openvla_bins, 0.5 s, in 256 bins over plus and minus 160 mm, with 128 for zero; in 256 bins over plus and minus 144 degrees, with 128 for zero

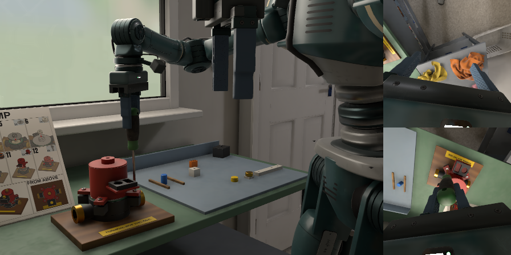R -145 -13 903, 1 99 17, -30 16 -94, 31. L 47 -53 465, 0 99 17, 13 17 -98, 110. Base. Camera 393, 0 -99 -17

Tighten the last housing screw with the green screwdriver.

132 125 129 128 184 138 51 128 128 128 128 128 128 255 128 128 128
